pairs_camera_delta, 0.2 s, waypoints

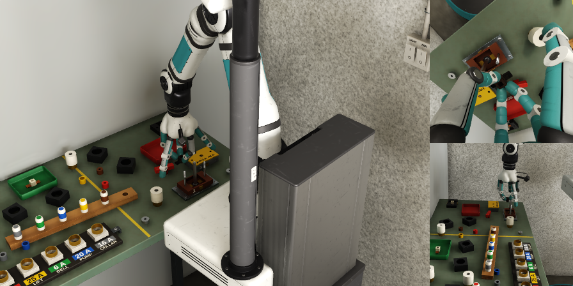R -98 37 1934, 2 82 57, -68 -41 60, 15, tips 0 -16 146, 92 -30 144, 9 12 146, -9 13 146, -95 -31 143. Base. Camera 1250, -1 -82 -57

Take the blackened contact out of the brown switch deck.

position x=-48 y=+24 z=+16 rotation rx=-0.1 ry=-4.9 rz=-3.5 grip=-15 thumb thumb_x=+0 thumb_y=+5 thumb_z=-3 index index_x=-3 index_y=+1 index_z=+2 middle middle_x=-3 middle_y=-4 middle_z=-3 ring ring_x=+2 ring_y=-3 ring_z=-2 little little_x=-4 little_y=-1 little_z=-3
